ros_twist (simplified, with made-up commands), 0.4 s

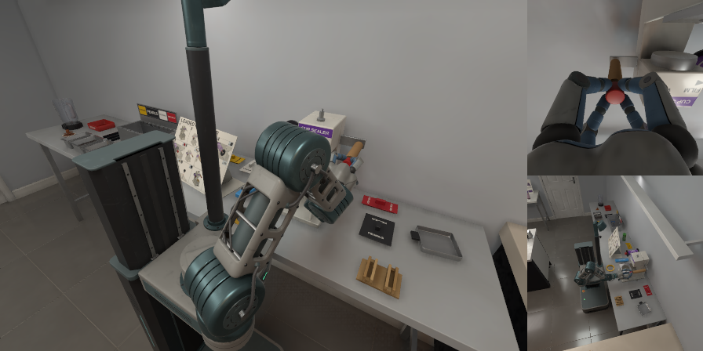R 265 485 267, -1 100 2, -71 -2 70, 23, tips 0 -20 155, 20 0 156, 0 21 156, -22 0 156. Base. Camera 389 -278 647, -44 73 -52, 85 52 2

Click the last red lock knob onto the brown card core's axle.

twist: {linear: {x: 0.000, y: 0.034, z: 0.002}, angular: {x: 0.02, y: -0.01, z: 0.03}}
gripper: {position: 0.008}
thumb: {thumb_x: 0.000, thumb_y: 0.000, thumb_z: 0.000}
index: {index_x: 0.000, index_y: 0.000, index_z: 0.000}
middle: {middle_x: 0.000, middle_y: 0.000, middle_z: 0.000}
ring: {ring_x: 0.000, ring_y: 0.000, ring_z: 0.000}
cmd_vel: {linear: {x: 0.000, y: 0.000}, angular: {z: 0.000}}
